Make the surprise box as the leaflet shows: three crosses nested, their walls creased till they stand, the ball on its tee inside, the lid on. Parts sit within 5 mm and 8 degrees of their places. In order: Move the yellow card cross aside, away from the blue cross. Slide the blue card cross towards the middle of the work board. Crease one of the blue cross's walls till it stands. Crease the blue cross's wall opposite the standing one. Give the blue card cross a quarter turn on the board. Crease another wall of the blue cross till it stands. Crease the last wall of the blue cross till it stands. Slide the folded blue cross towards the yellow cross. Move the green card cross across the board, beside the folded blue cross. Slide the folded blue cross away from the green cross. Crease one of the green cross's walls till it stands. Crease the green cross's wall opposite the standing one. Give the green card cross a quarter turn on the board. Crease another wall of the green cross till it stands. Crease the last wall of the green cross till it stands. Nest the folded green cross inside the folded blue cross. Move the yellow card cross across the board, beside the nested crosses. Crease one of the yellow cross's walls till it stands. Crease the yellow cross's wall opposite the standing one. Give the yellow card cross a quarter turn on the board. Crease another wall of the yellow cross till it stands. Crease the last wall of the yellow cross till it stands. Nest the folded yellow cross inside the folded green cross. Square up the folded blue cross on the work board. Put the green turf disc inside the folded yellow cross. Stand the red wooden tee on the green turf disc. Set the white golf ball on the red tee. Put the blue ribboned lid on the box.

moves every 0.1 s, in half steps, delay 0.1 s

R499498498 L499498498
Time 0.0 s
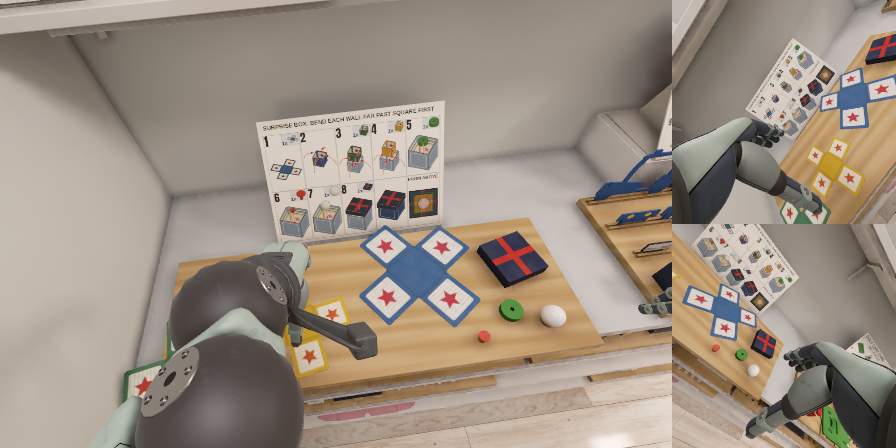C552 R594605281500600500501500600081t513490603i518589604m503590605r489590602e630567203 L486595295500600500500500400081t513510603i518411604m503411605r489410602e454559214

R499494498 L499494498
R499480498e499482503 L499480496e501482502
R499462496e499464503 L499462496e501464502
R499450496e498454501 L499450496e503456501
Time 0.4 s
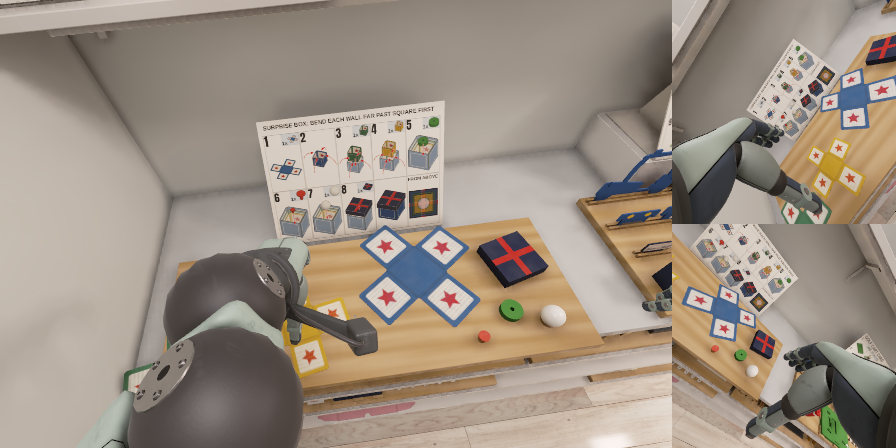C552 R594602281500600499500501600081t513490603i518589604m503590605r489590602e630565203 L486592295500600500500500400081t513510603i518411604m503411605r489410602e455557214

R499448496e494454502 L499448496e507456502
R499452498e497456503 L499454498e505458503
R499462498e501460504 L500464500e499462504
R499478498e506470504 L499478498e494470506
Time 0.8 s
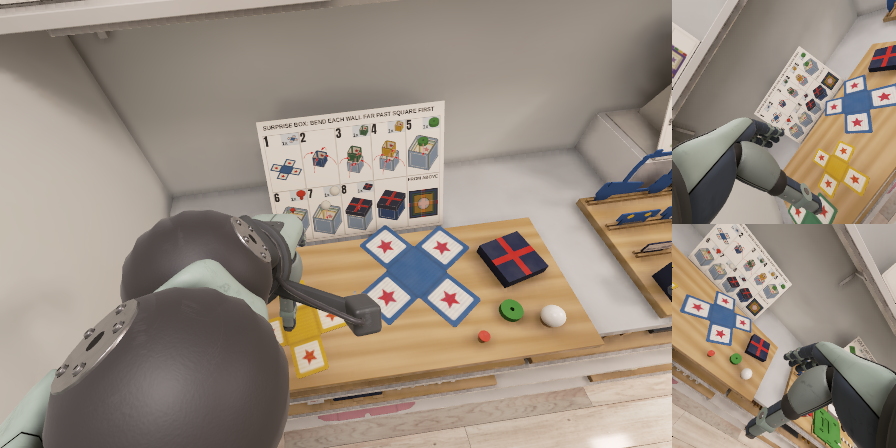C552 R594590281500600500500500600081t513490603i518589604m503590605r489590602e630553203 L486581295500600500500500400081t513510603i518411604m503411605r489410602e455545214

hold
hold
hold
hold
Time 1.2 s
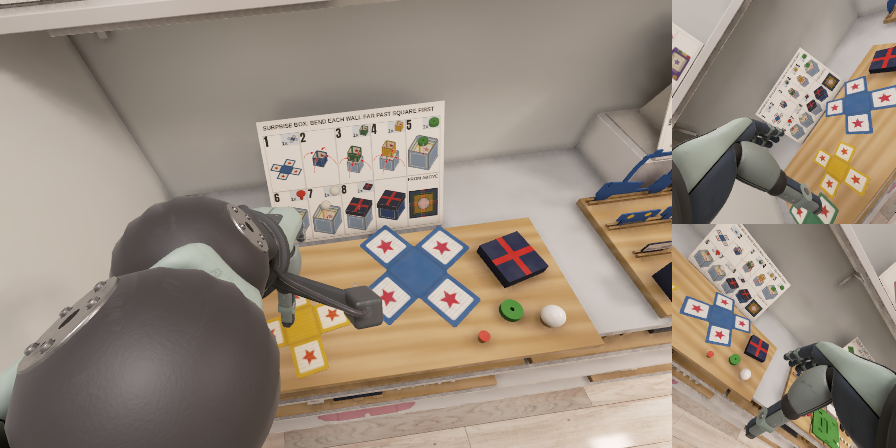C552 R594590281500600499501501600081t513490603i518589604m503590605r489590602e630552203 L486580295500600500500500400081t513510603i518411604m503411605r489410602e454544214

hold
B502500501
B509498503
B520495507
L500502506 B530493511
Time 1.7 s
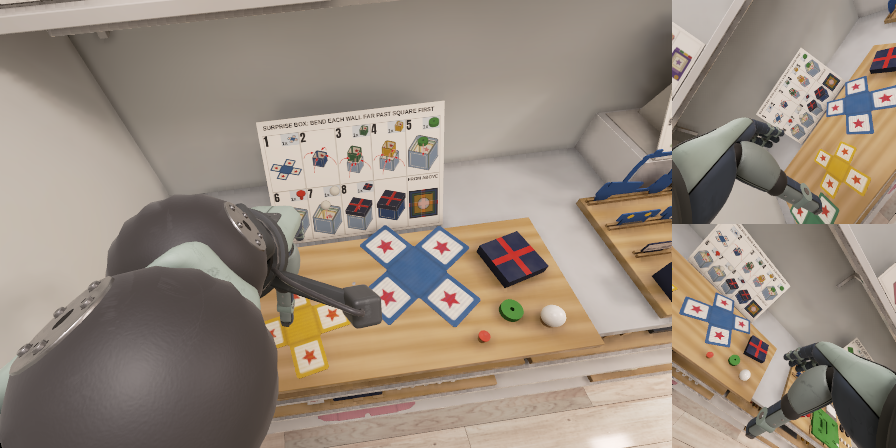C552 R593589282500600500500500600081t513490603i518589604m503590605r489590602e631552209 L485580296500600501500501400081t513510603i518411604m503411605r489410602e455544217

B539491515
B546490517
B550489519
B551489519
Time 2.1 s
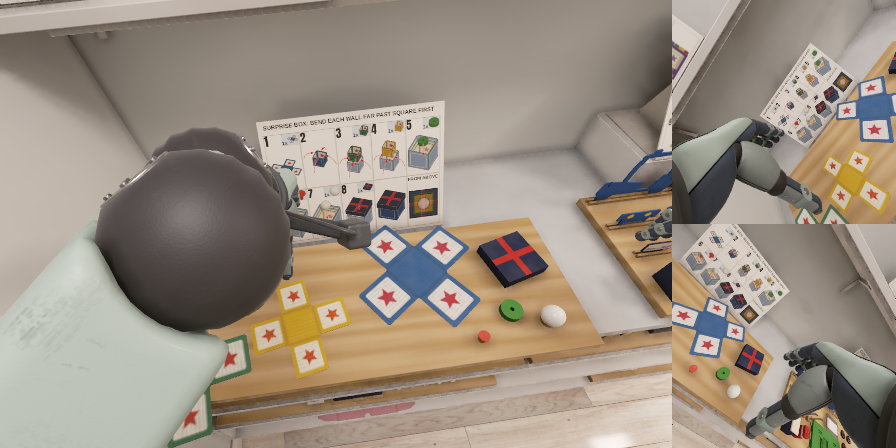C552 R592590304500600499495501600081t513490603i518589604m503590605r489590602e633552233 L484580313500600500505500400081t513510603i518411604m503411605r489410602e456544233

B551489519
B548489518
B542490516
B534492512
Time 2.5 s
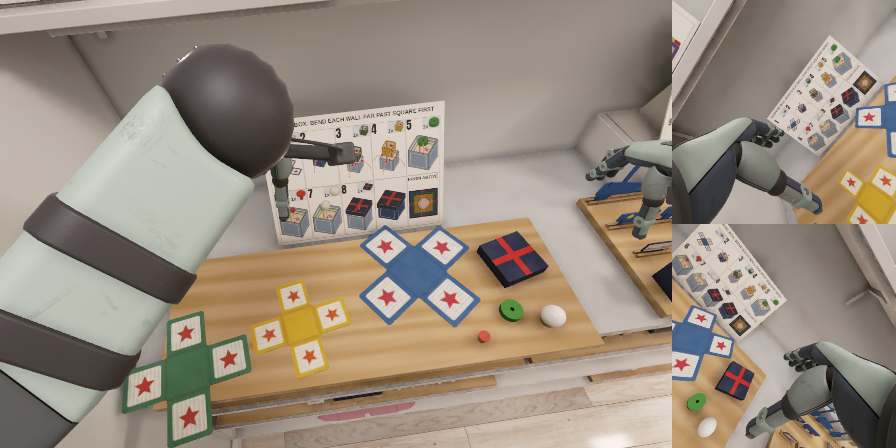C552 R589590327500600499490501600081t513490603i518589604m503590605r489590602e633552253 L480580330500600500510500400081t513510603i518411604m503411605r489410602e457544245

B524495508
B513497505
hold
hold
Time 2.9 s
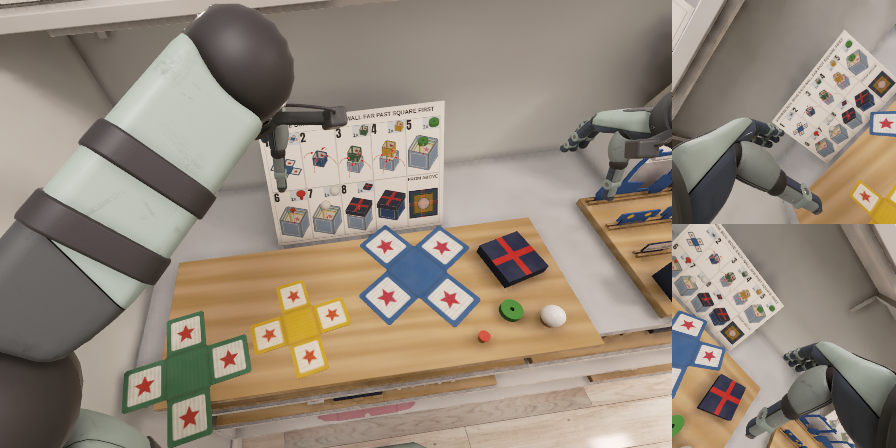C552 R587590340500600499487501599081t513490603i518589604m503590605r489590602e634552267 L478580340500600500513500401081t513510603i518411604m503411605r489410602e457543254

hold
hold
hold
hold
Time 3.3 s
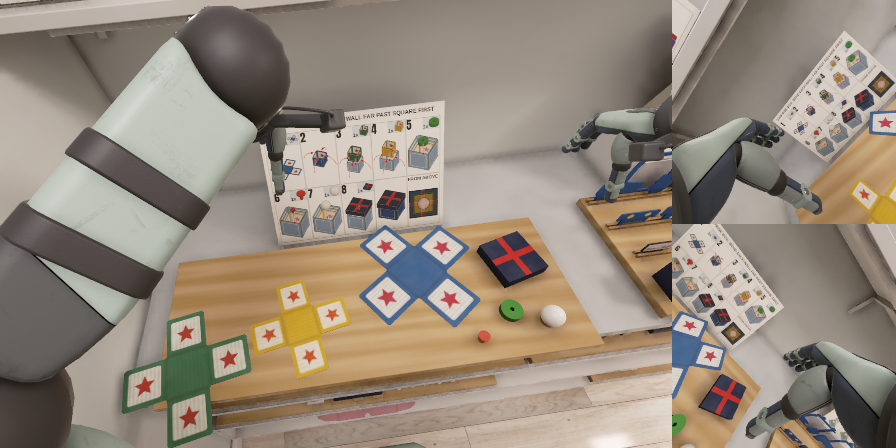C552 R587589338500600500487500599081t513490603i518589604m503590605r489590602e633552267 L478580339500600500513500401081t513510603i518411604m503411605r489410602e457544254

hold
hold
hold
hold
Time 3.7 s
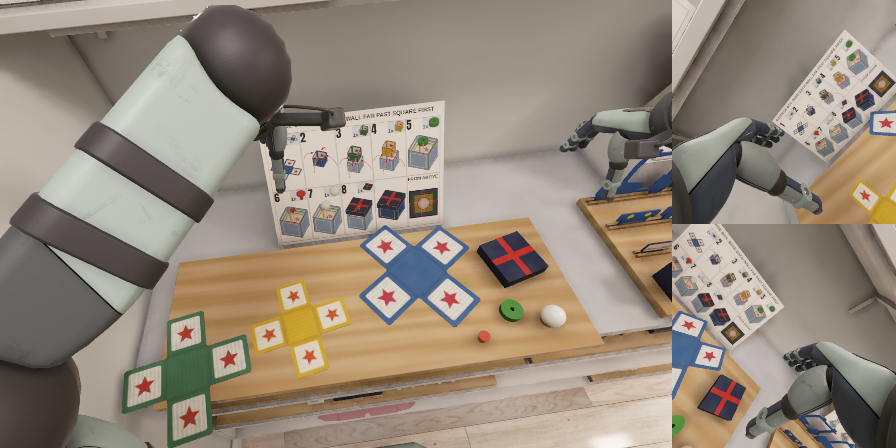C552 R587590339500600499487501599081t513490603i518589604m503590605r489590602e633552267 L478580339500600500513500401081t513510603i518411604m503411605r489410602e457544254

L507546489500496500500t500497501i500503501m500503500r500503500
L514592479500494500500t500496501i500505501m500505500r500505500
L516608472502492499500t500495501m500505500r500505500
L518608471502492499500t500495500i500505500m500505500r500505500
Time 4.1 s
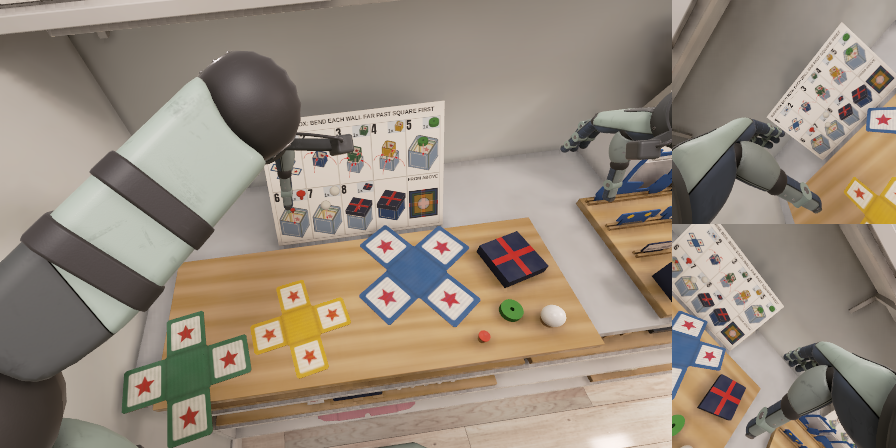C552 R587590339500600499487501599081t513490603i518589604m503590605r489590602e633552267 L480590337499600500515500401081t513508604i518414605m503413605r490413602e453546254

L519606473502494499500t500494501i500502500m500501500
L519608473500492500500t500484502i500508502m500504501
L519610473500492500500t500498500i500501500m500501500e493530536
L519608473500492500500t500503500e499532542
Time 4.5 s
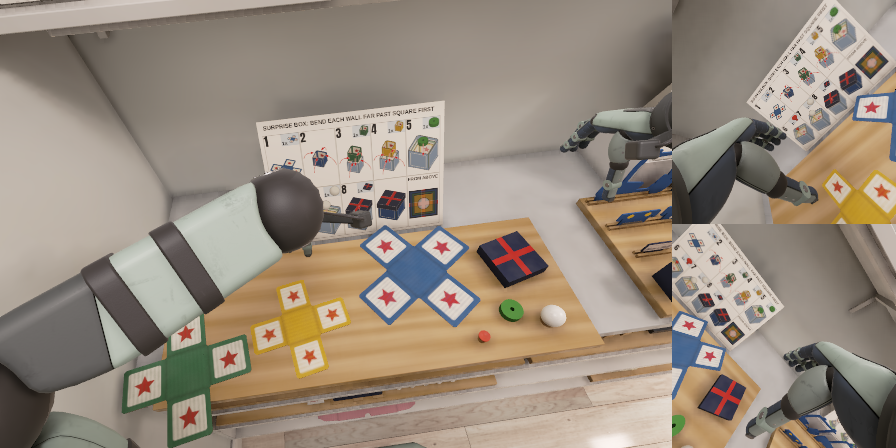C552 R587590339500600499487501599081t513490603i518589604m503590605r489590602e633552267 L484617331499600501522501402066t513497606i518420606m503418606r490417602e447553260

L519608473500492500500t500508499i500497499
L519606473500492500500
L519606473502494499500t500501499
L519608475502494499500
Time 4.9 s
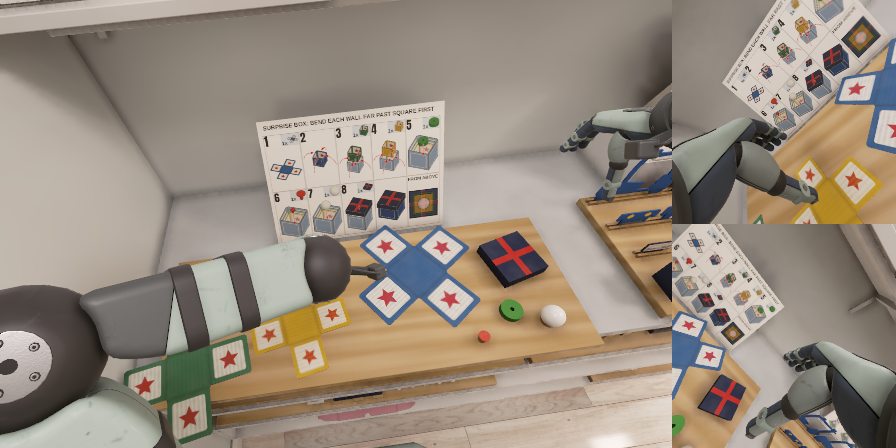C552 R587590339500600499487501599081t513490603i518589604m503590605r489590602e633552267 L489641325499600501527501404073t513503605i518419605m503418605r490417602e451559271

L516610478499494498500e534554567
L511602482499494498500e531560562
L505562488
hold
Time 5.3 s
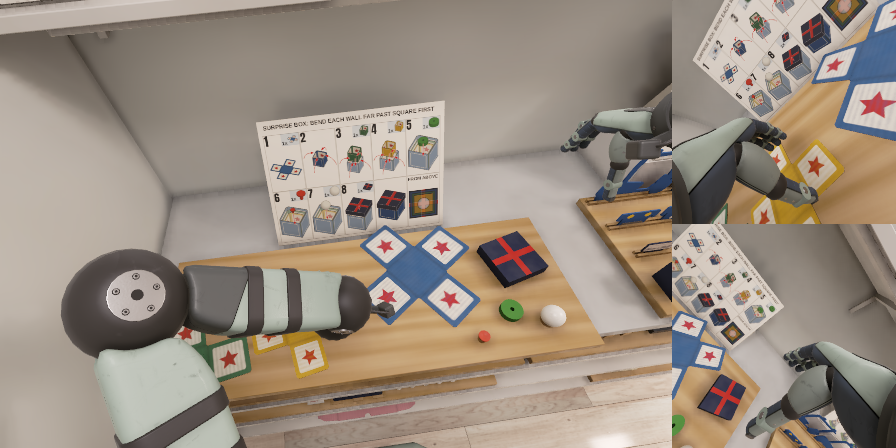C552 R587590339500600499487501599081t513490603i518589604m503590605r489590602e633552267 L491661322500600501531501405072t513503604i518418605m503418605r490417602e457568281

L499500496
hold
L499502498
L499514504
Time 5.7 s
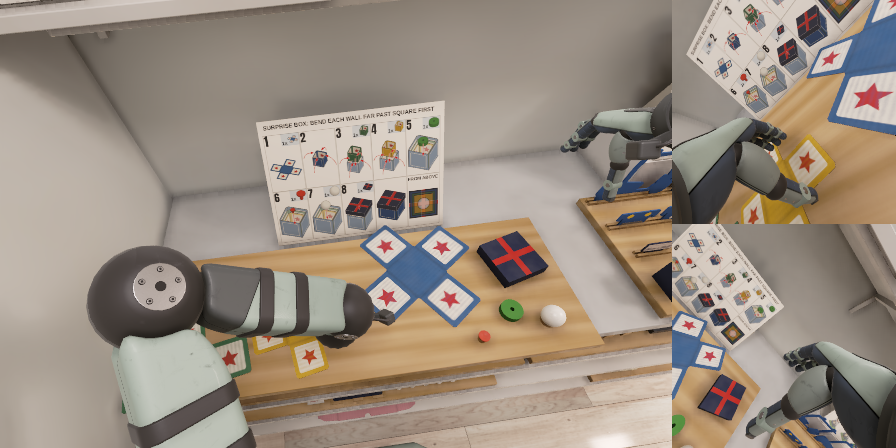C552 R587589339500600500487500599081t513490603i518589604m503590605r489590602e633552267 L492664321500600502532502405073t513503604i518418605m503418605r490417602e458569283

L498528507
L499532504
L500526500
L499518496
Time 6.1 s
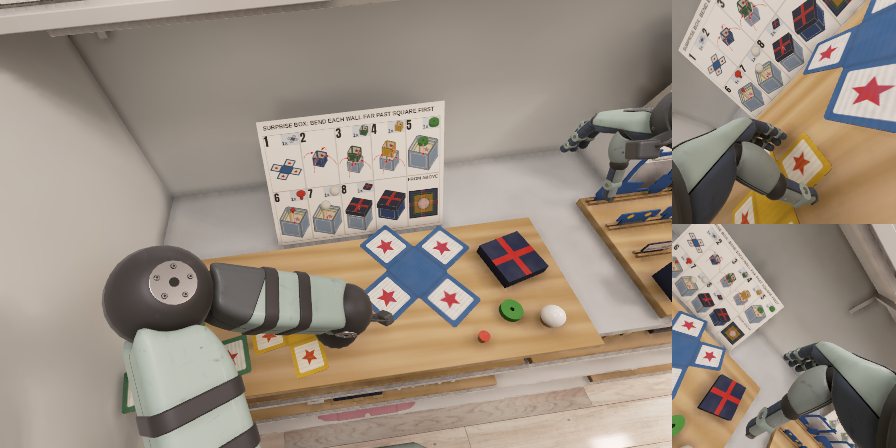C552 R587590339500600499487501599081t513490603i518589604m503590605r489590602e633552267 L492670323500600501531501405073t513503604i518418605m503418605r490417602e459574285

L499512496
L499506498
L499504498500500500500m500501500
hold
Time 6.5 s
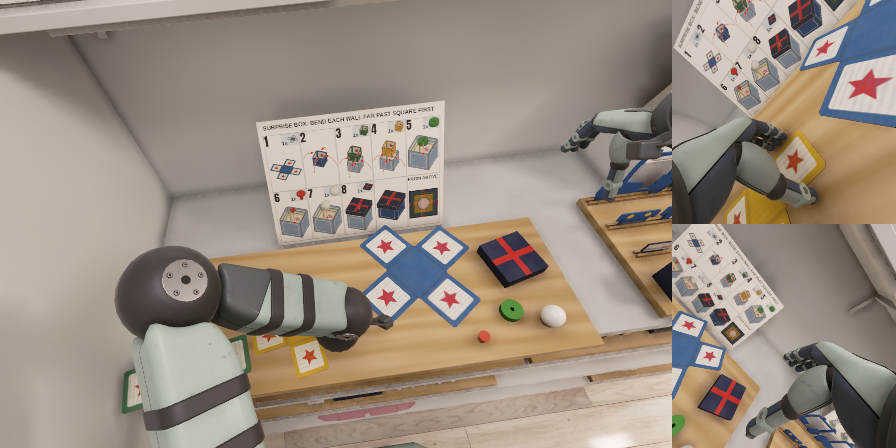C552 R587589339500600500487500599081t513490603i518589604m503590605r489590602e633552267 L492671323499600502531502405073t513503604i518418605m503418605r490417602e459575286

L499504498
Lt500497501i500501500m500503501r500502500
Lt500493501i500505500m500506501r500505500
L499502496497500499500t500489501i500508500m500509501r500508500
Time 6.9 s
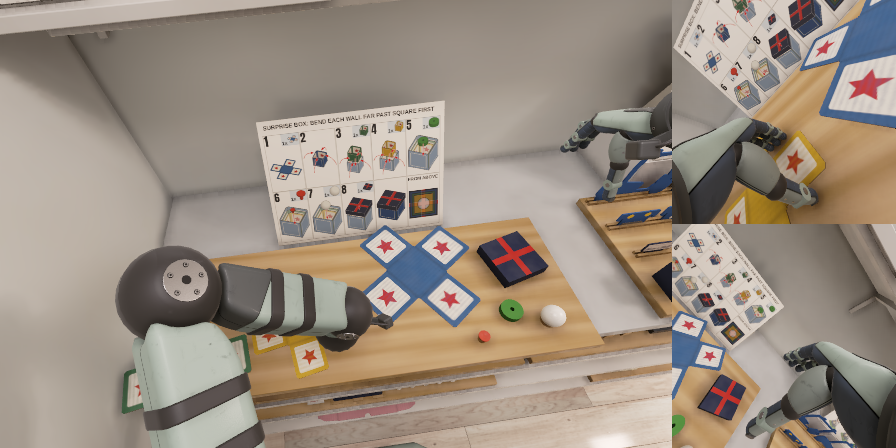C552 R587590339500600499487501599081t513490603i518589604m503590605r489590602e633552267 L492671323499600502531502405072t512503604i518420606m503418605r490419602e459575286

Lt500488500i500510500m500512500r500510500
Lt500489500i500511500r500511500
Lt500490500i500510500m500512500r500510500
Lt500493500i500504500m500511500r500505500
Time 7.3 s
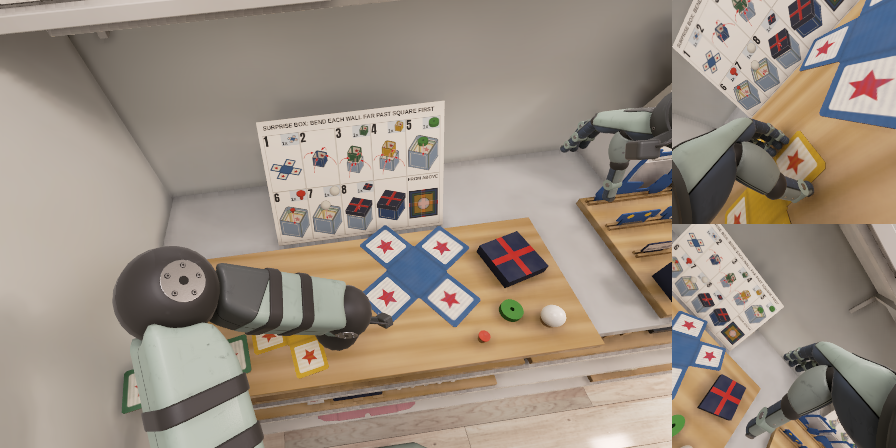C552 R587590339500600499487501599081t513490603i518589604m503590605r489590602e633552267 L492671323500600501531501405053t512495605i518431606m503428605r490432602e459575286

Lt500502500i500504500m500505500r500504500
Lt501499500i500501500m501500500
L499498498500500500500t501494500i500503500m500501500
L499496496t501488499i500505499m500502499
L499492496498500501500t501487499i500506499m500503500
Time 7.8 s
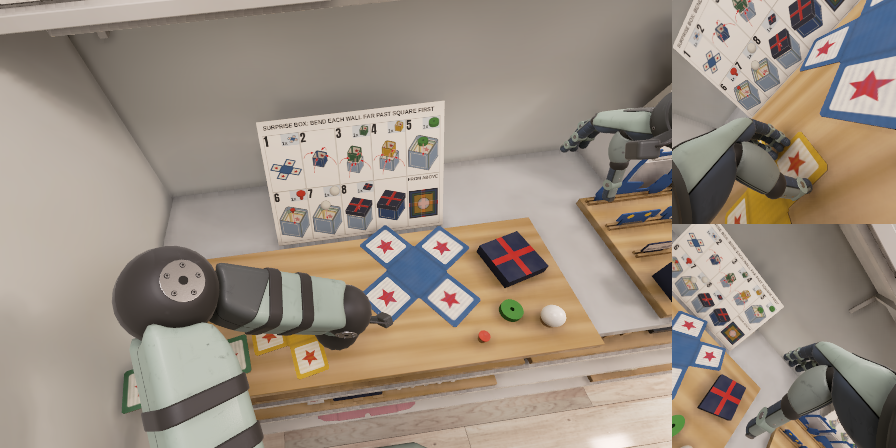C552 R587590339500600499487501599081t513490603i518589604m503590605r489590602e633552267 L491671323500600501531501405049t512493605i518433606m503430605r490435602e459574286

L499482496
L499474498t500489498i500508499m500506499
L499466498t499504500i500498500m500503500
L499470496t499506501i500497501
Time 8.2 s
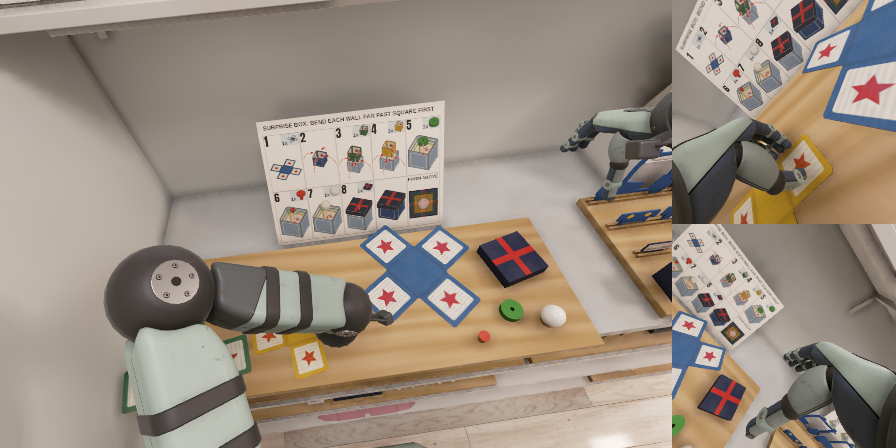C552 R587590339500600499487501599081t513490603i518589604m503590605r489590602e633552267 L491667323500600500532501405029t513479603i518440604m503435604r490435602e458570283

L499484498m500500501
hold
hold
hold
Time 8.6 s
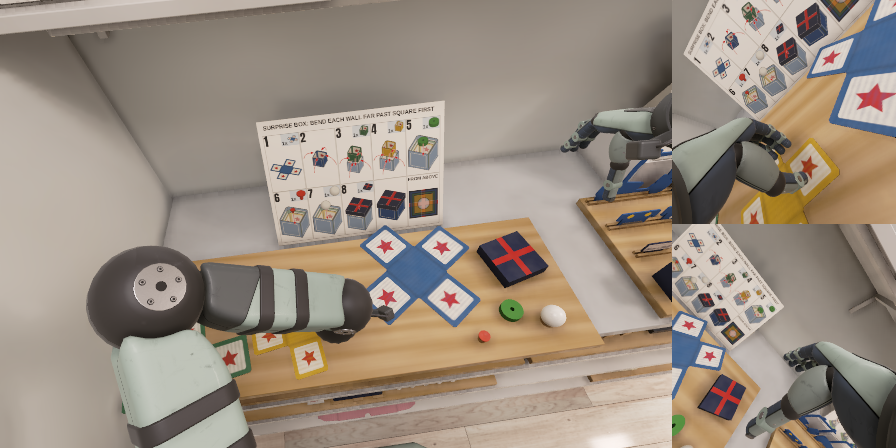C552 R587590339500600499487501599081t513490603i518589604m503590605r489590602e633552267 L491664323500600500531501405037t512485605i518436606m503435605r490435602e458569282

Lt500504500i500496500m500497500r500496500
Lt500507500i500493500m500493500r500493500
Lt500510500i500490500m500490500r500490500
Lt500511500i500489500m500489500r500489500
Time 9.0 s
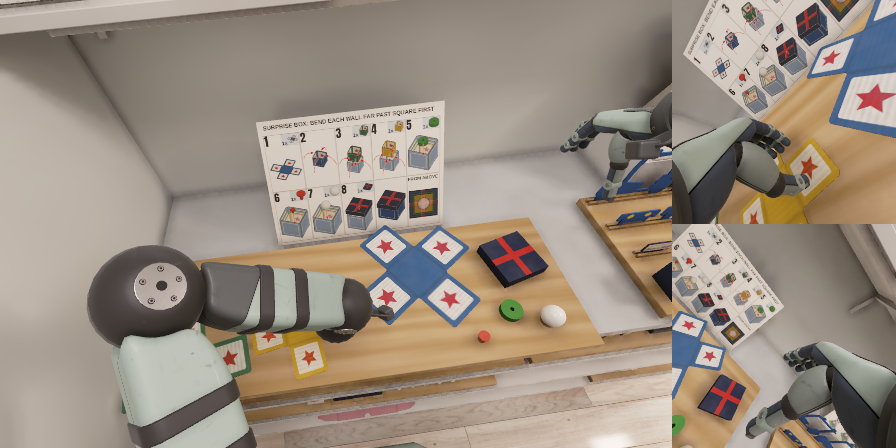C552 R587590339500600499487501599081t513490603i518589604m503590605r489590602e633552267 L491664323500600500531501405049t512491605i518430606m503430605r490429602e458569282

Lt500512500i500489500m500489500r500489500
Lm500492500r500492500
hold
hold
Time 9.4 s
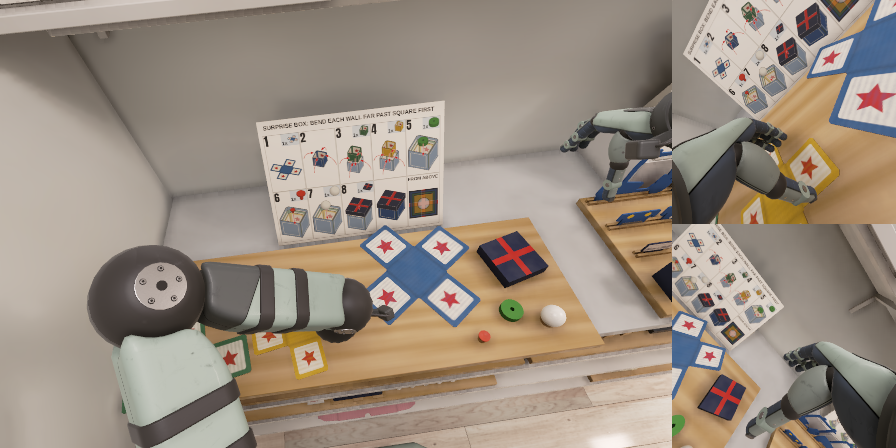C552 R587590339500600499487501599081t513490603i518589604m503590605r489590602e633552267 L491664323500600500531501405072t512503605i518419606m503418605r490418602e458569282

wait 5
L499498496
hold
L499498496
hold
hold
L501514496502502499500
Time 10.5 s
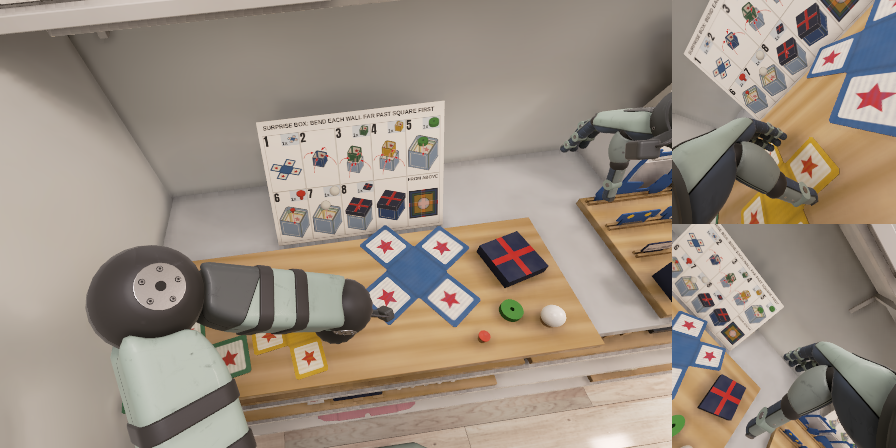C552 R587590339500600499487501599081t513490603i518589604m503590605r489590602e633552267 L491664322500600500531501405072t512503605i518419606m503418605r490418602e458569282

L502530493502504499500
L503532495
L501526497
L499520498
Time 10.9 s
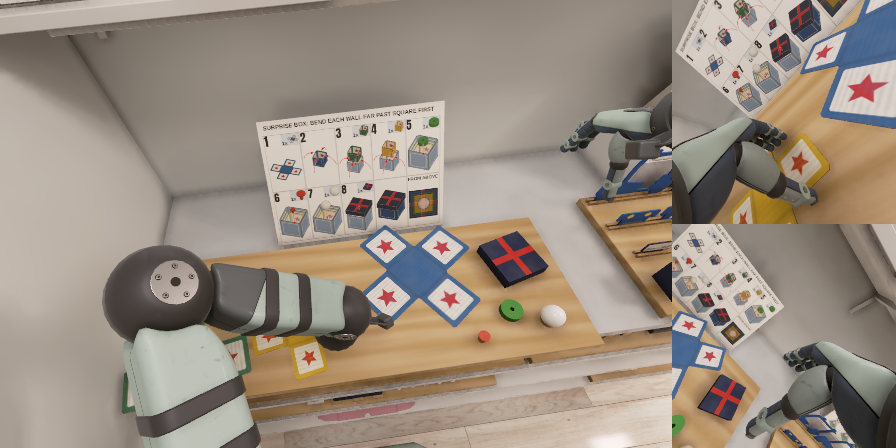C552 R587590339500600499487501599081t513490603i518589604m503590605r489590602e633552267 L492670322500600501530501405072t512503605i518419606m503418605r490418602e459573285

L499516496
hold
L499506496500500500500
Lt501500500
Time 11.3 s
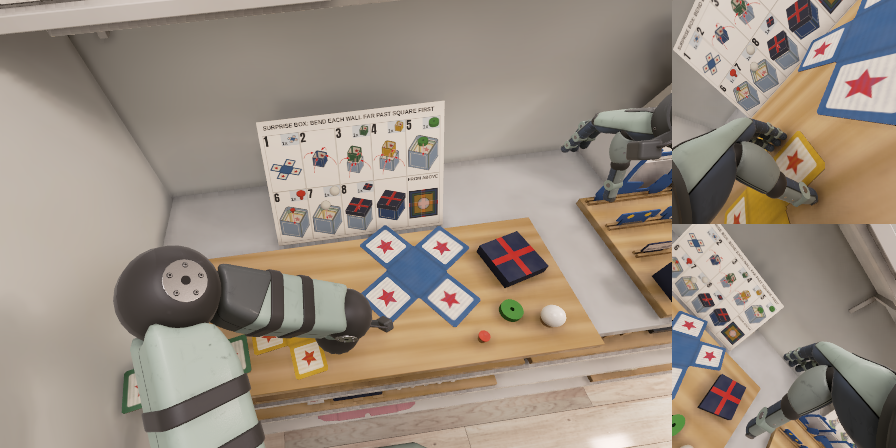C552 R587590339500600500487500599081t513490603i518589604m503590605r489590602e633552267 L492671322499600502530502405072t512503605i518419606m503418605r490418602e459574286

hold
Lt501499500m500502500r500501500
Lt501495500i500504500m500505500r500505500
L499504496497500499500t501491500i500507499m500509500r500508500
Lt501488500i500510499m500512500r500510500
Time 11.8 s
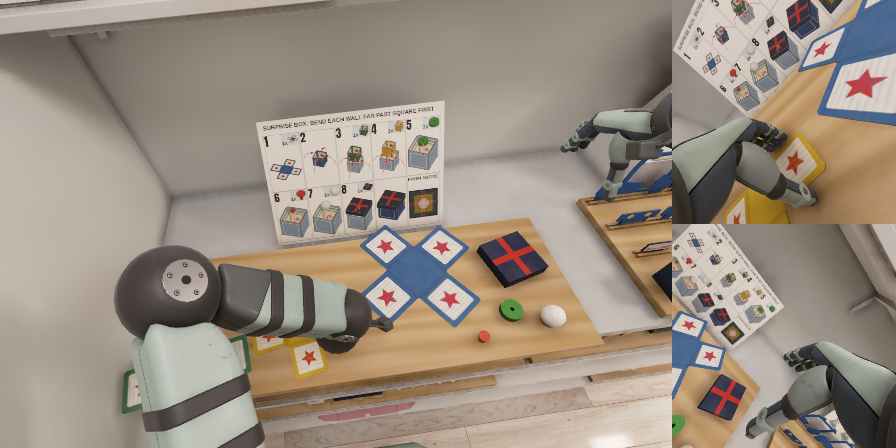C552 R587590339500600499487501599081t513490603i518589604m503590605r489590602e633552267 L492671322500600502530502405069t512502604i518423606m503419605r490422602e459574286

Lt500487500i500510499m500513500r500511500
Lt500487500i500506500m500513500r500510500
Lt500488500i500506500m500510500r500505500
Lt500494500i500505500m500505500r500504500
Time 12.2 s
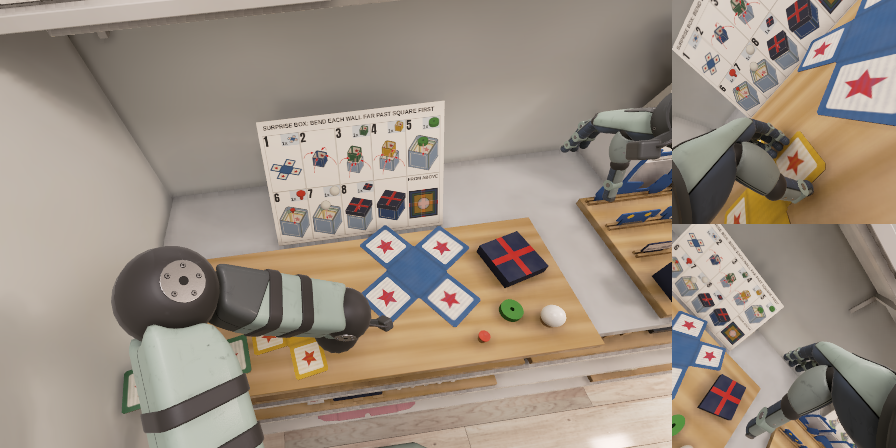C552 R587590339500600499487500599081t513490603i518589604m503590605r489590602e633552267 L492671322500600502530502405050t512493604i518431605m503429605r490434602e459574286

Lt500495500i500501500m501500500
L499498498500500500500t500497500i500501500m500501500
L499496496t501492500i500504500m500502500
L498494494t501487499i500507500m500504500
L498484494t501486499i500508500
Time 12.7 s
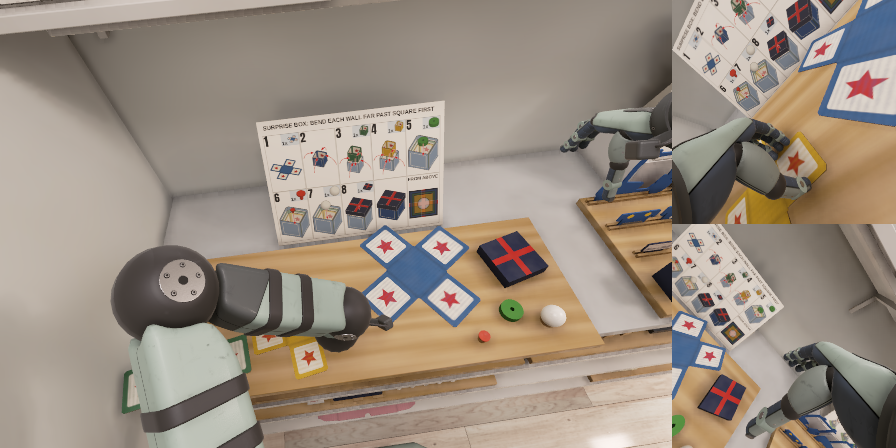C552 R587590339500600499487501599081t513490603i518589604m503590605r489590602e633552267 L492671322500600501530501405049t512492604i518432605m503429605r490436602e459573285

L499474496
L499466498
L499464498
L499476498
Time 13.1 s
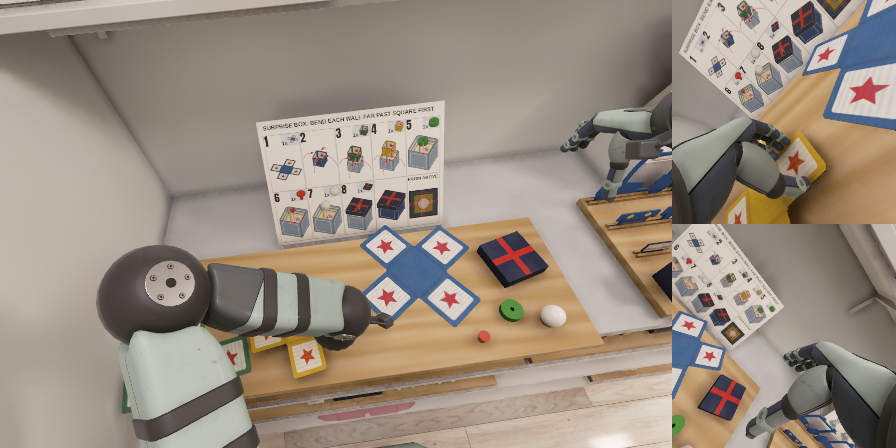C552 R587590339500600499487501599081t513490603i518589604m503590605r489590602e633552267 L492665322500600502530502405049t512491605i518431606m503429606r490436602e458569282

hold
hold
hold
L462500527500490500500
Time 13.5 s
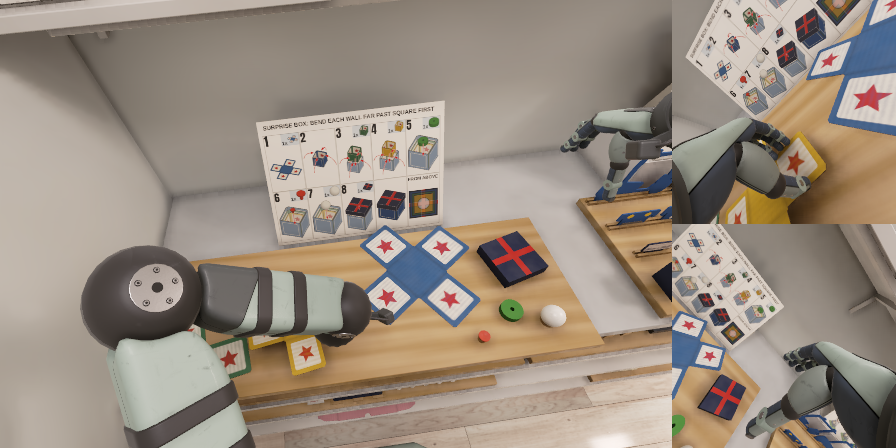C552 R587590339500600499487501599081t513490603i518589604m503590605r489590602e633552267 L492663322500600501530501405049t512491605i518431606m503429606r490436602e458568282

L424500556500482500500
L406502568500480500500
L408506566500480500500
L418520558500480500500e471536501
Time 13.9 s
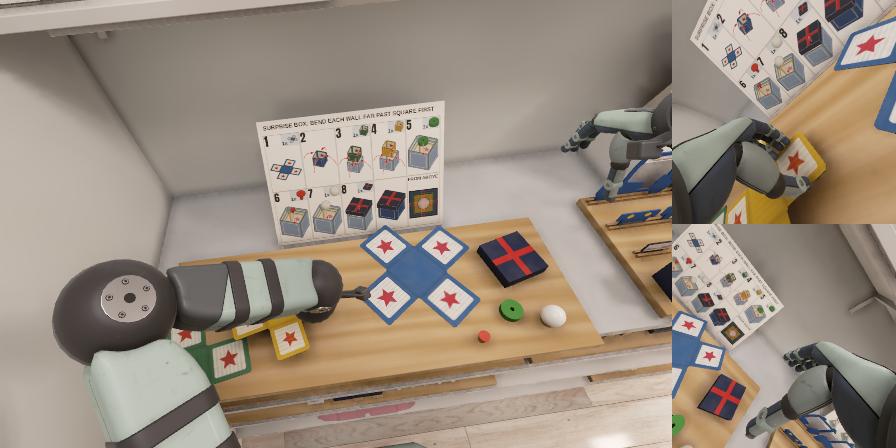C552 R587590339500600499487501599081t513490603i518589604m503590605r489590602e633552267 L476664334500600501541501409049t512491605i518431606m503429606r490436602e449572279

L435532546500484500500
L462532527
L488522508502496499500
L499514498
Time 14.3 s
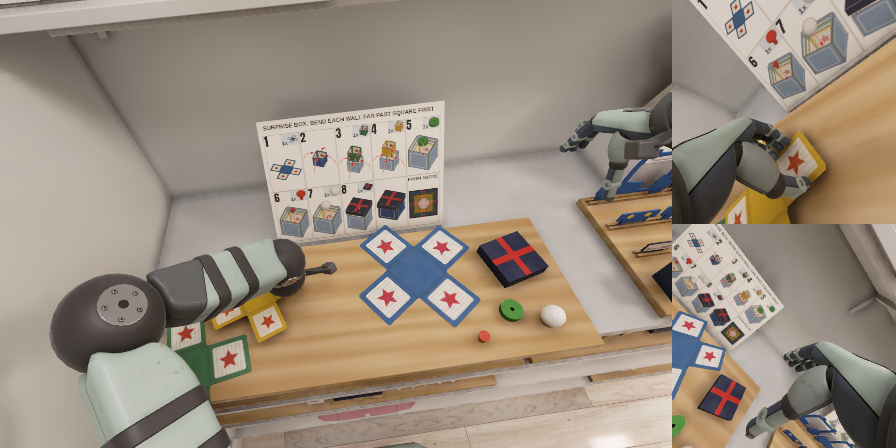C552 R587590339500600499487501599081t513490603i518589604m503590605r489590602e633552267 L464670342500600500550500413049t512491605i518431606m503429606r490436602e446578280

L501508497
hold
hold
hold
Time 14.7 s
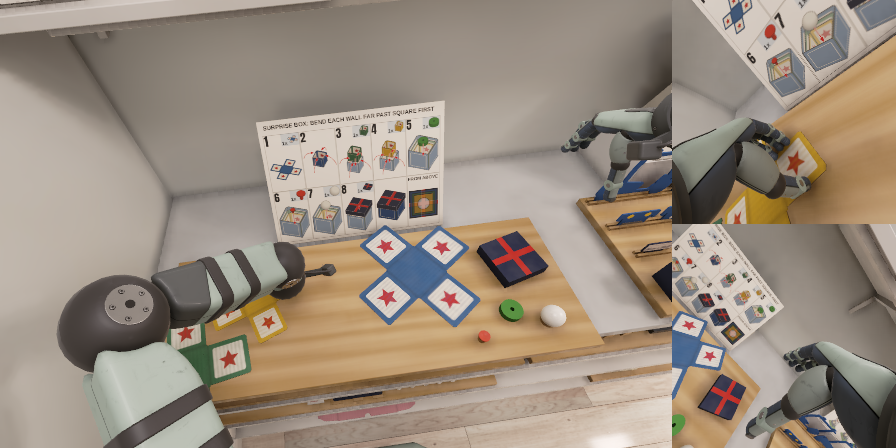C552 R587589339500600500487500599081t513490603i518589604m503590605r489590602e633552267 L464671342500600501550501414049t512491605i518431606m503429605r490436602e446579281

L500500500500500500500
hold
L499500498
hold
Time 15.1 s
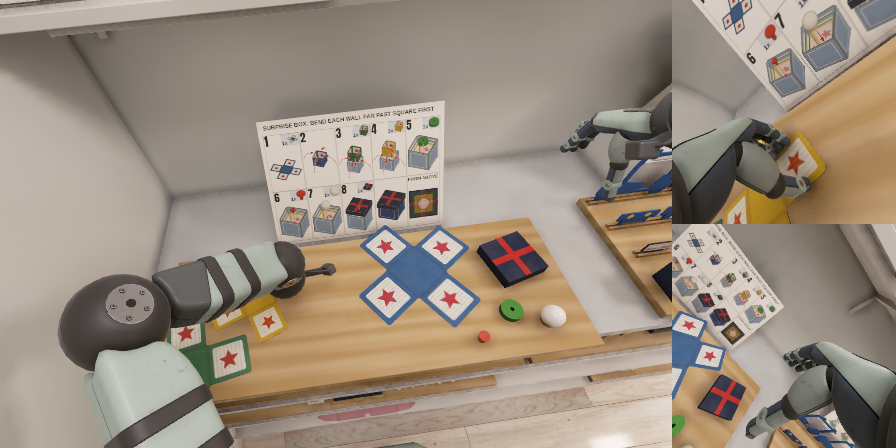C552 R587590339500600499487501599081t513490603i518589604m503590605r489590602e633552267 L464671343500600501550501414049t512491605i518432606m503429605r490436602e446579281

L499498498
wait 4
L503502497t501489499i500506499m500503499r500499500
L503504495500502500500t501498500i500498500m500498500r500492500
L503504495t501508500i500490500m500492500r500485500
Lt501512500i500487500m500490500r500484500
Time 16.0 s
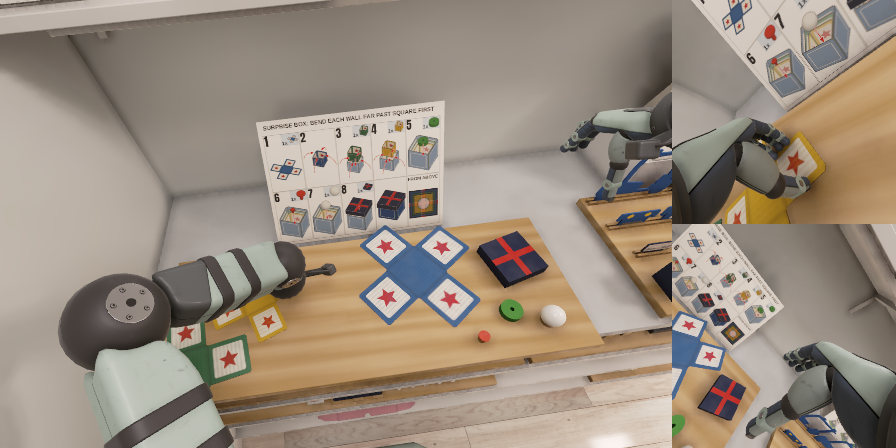C552 R587590339500600499487501599081t513490603i518589604m503590605r489590602e633552267 L465671342500600502550502413049t512491605i518431606m503428605r490434602e446579281

L501504497t501515500i500487500m500490500
Lt501514499i500493499m500495500
L501502496t500510499i500499500
L501490496t500503499i500499500
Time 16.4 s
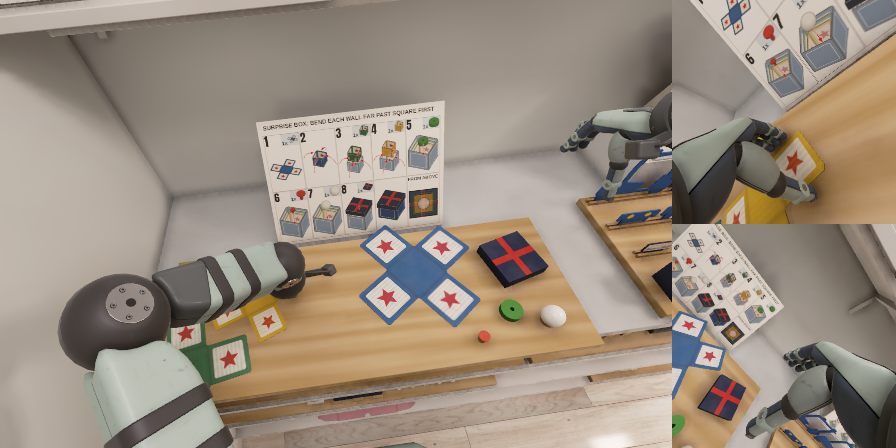C552 R587590339500600499487501599081t513490603i518589604m503590605r489590602e633552267 L465671342500600501550501413075t513505605i518417606m503418605r490418603e446579281

L499476496t500492501i500502501m500502500
L499456498t500485502i500505501m500504500
L501446497t500484502i499507501m500505500
L501462497t500503499i500500499m500499500
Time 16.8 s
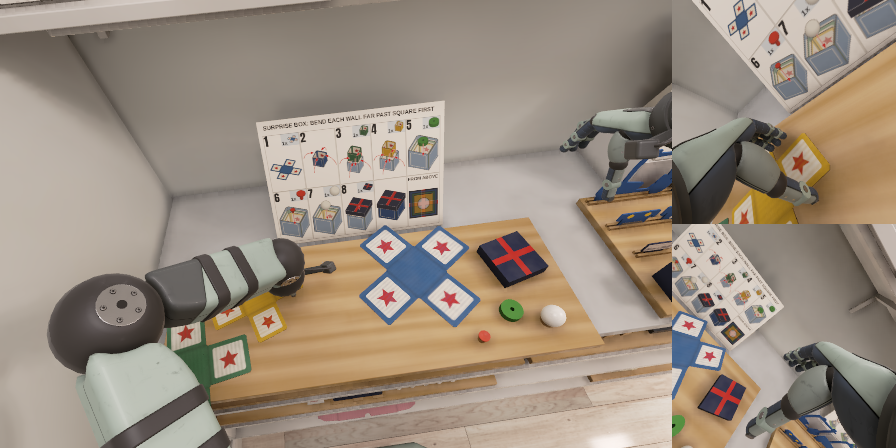C552 R587590339500600499487501599081t513490603i518589604m503590605r489590602e633552267 L465667342500600501550501413069t513501605i518419606m503419605r490418602e446576279

L499486498
hold
hold
Lt500501500i500499500
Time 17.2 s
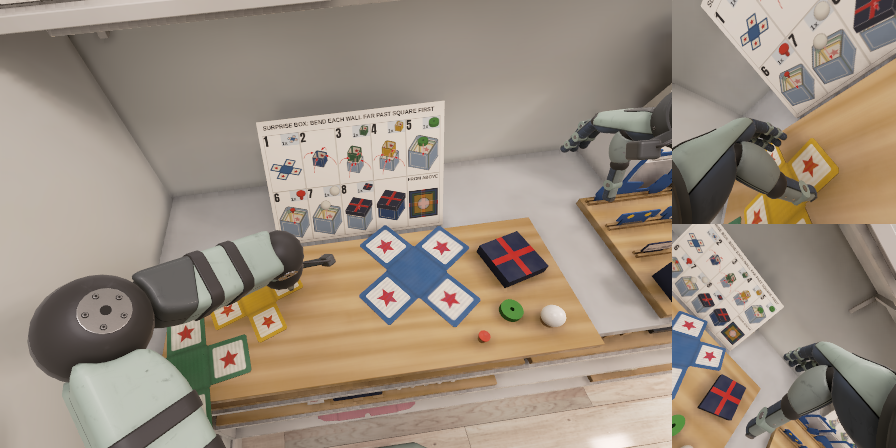C552 R587590339500600499487501599081t513490603i518589604m503590605r489590602e633552267 L465662342500600501550501413071t513502604i518419605m503419605r490418602e446573277

L501498497t514492502i500493498m500497500r500499500
Lt539470496i502482493m500488499r499492498
Lt549447481i503472486m500472494r498481495
Lt534431465i504470480m500459483r497472489
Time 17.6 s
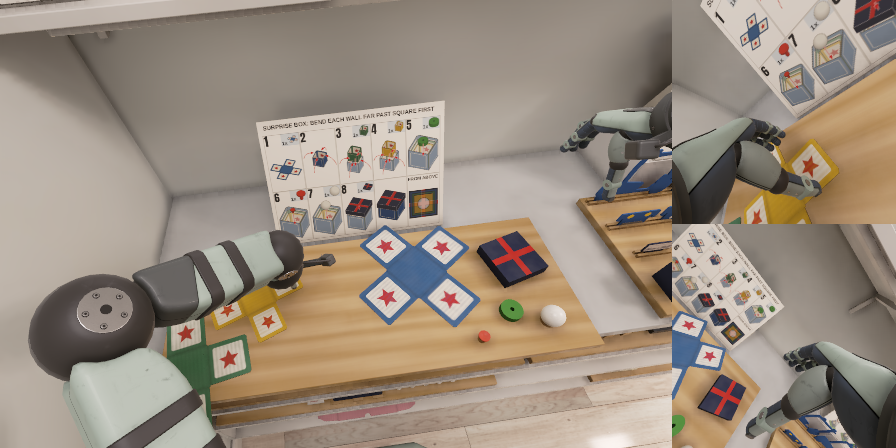C552 R587590339500600499487501599081t513490603i518589604m503590605r489590602e633552267 L465662342500600501550501413067t537489605i519408602m503412605r489414602e446573277

Lt501434461i503478483m501470486r496468481
Lt486455471i502488489m501480486
Lt487478485m500494495r499492493
Lt494495498i501502503m500505504r500502501
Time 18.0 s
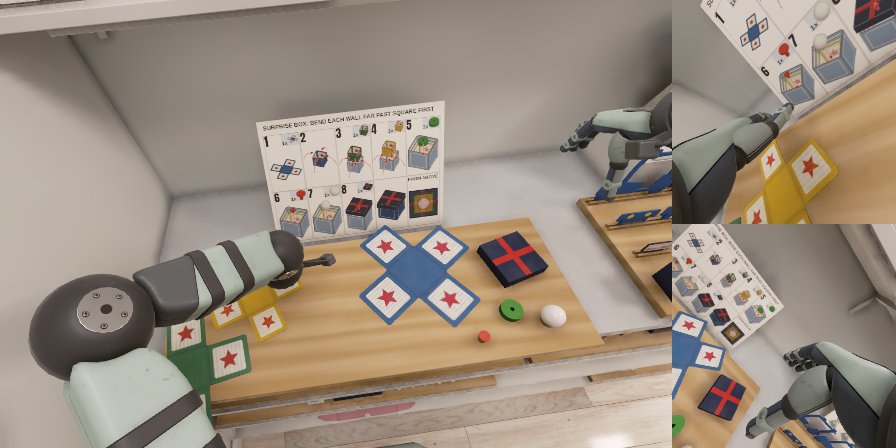C552 R587590339500600499487501599081t513490603i518589604m503590605r489590602e633552267 L465662342500600501550501413027t554418565i522381583m504375589r485381584e446573277

Lt495506509i502508508m500545518r501520514
Lt489513515i502519515m501584499r504564511
Lt481517514i501522515m501583464r506584479
Lt481514508i501516510m499551449r505566452
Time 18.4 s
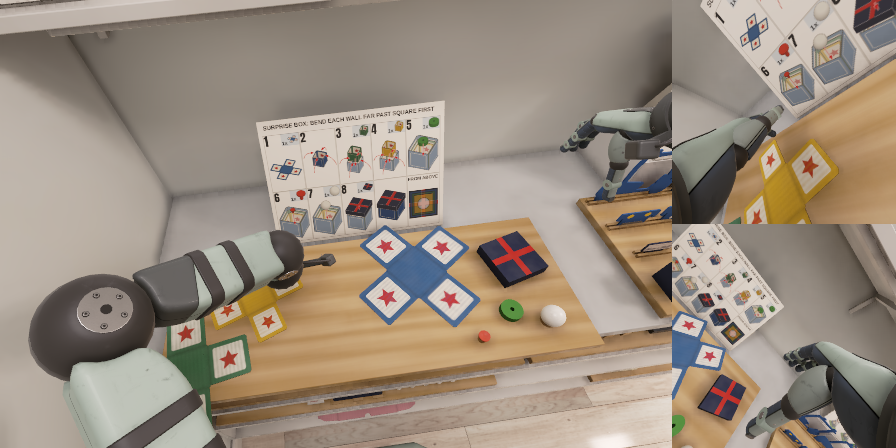C552 R587590339500600499487501599081t513490603i518589604m503590605r489590602e633552267 L465662342500600501550501413000t544423574i524393594m506436602r488421601e446573277

Lt486507503m499514462
Lt494503500i500506503
Lt498502501m500499495r500499493
Lt500502500
